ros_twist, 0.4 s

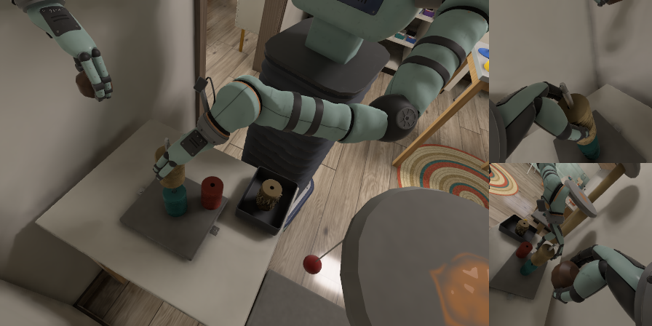R 616 -175 379, 0 0 -100, 9 100 0, 45, tips 13 10 105, 17 68 106, 4 67 106. L 574 -54 236, 5 -46 -89, -99 -10 0, 51, tips 13 -8 104, 17 -71 106, 3 -71 105. Base. Camera 766 217 672, -54 -28 -79, -62 77 15

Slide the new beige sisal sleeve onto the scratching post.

right_twist: {linear: {x: 0.000, y: 0.000, z: 0.000}, angular: {x: 0.00, y: 0.00, z: 0.00}}
right_gripper: {position: 0.029}
right_thumb: {thumb_x: 0.003, thumb_y: 0.000, thumb_z: 0.000}
right_index: {index_x: 0.000, index_y: 0.000, index_z: 0.000}
right_middle: {middle_x: 0.000, middle_y: 0.000, middle_z: 0.000}
left_twist: {linear: {x: -0.001, y: 0.000, z: -0.119}, angular: {x: -0.04, y: 0.01, z: 0.04}}
left_gripper: {position: 0.036}
left_thumb: {thumb_x: -0.001, thumb_y: -0.005, thumb_z: 0.000}
left_index: {index_x: 0.002, index_y: 0.005, index_z: -0.002}
left_middle: {middle_x: 0.001, middle_y: 0.001, middle_z: -0.001}
cmd_vel: {linear: {x: 0.000, y: 0.000}, angular: {z: 0.000}}
